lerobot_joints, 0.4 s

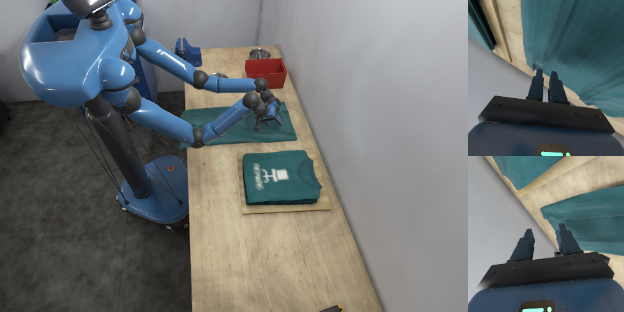R joints 0 37 100 5 -99 -67, 705 -191 1056, 60 10 -80, -76 38 -53, 50. L joints -19 52 48 14 -63 22, 782 -75 947, 49 -40 -78, 2 90 -44, 15. Torso joints 635. Base. Camera 352 -1018 1991, 11 57 -81, 99 -15 3
{"right_j1.pos": -0.4, "right_j2.pos": 36.6, "right_j3.pos": 99.7, "right_j4.pos": 5.3, "right_j5.pos": -99.3, "right_j6.pos": -66.6, "right_grip.pos": 53, "left_j1.pos": -18.8, "left_j2.pos": 51.5, "left_j3.pos": 48.3, "left_j4.pos": 14.3, "left_j5.pos": -63.4, "left_j6.pos": 22.1, "left_grip.pos": 16, "t1.pos": 635.1, "forward.pos": 0.0, "left.pos": 0.0, "turn_left.pos": 0.0}

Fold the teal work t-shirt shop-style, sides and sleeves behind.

{"right_j1.pos": -1.3, "right_j2.pos": 36.9, "right_j3.pos": 95.6, "right_j4.pos": 4.8, "right_j5.pos": -93.1, "right_j6.pos": -51.7, "right_grip.pos": 51, "left_j1.pos": -17.2, "left_j2.pos": 49.4, "left_j3.pos": 57.5, "left_j4.pos": 9.4, "left_j5.pos": -69.0, "left_j6.pos": 19.3, "left_grip.pos": 23, "t1.pos": 635.1, "forward.pos": -0.1, "left.pos": 0.0, "turn_left.pos": 0.0}
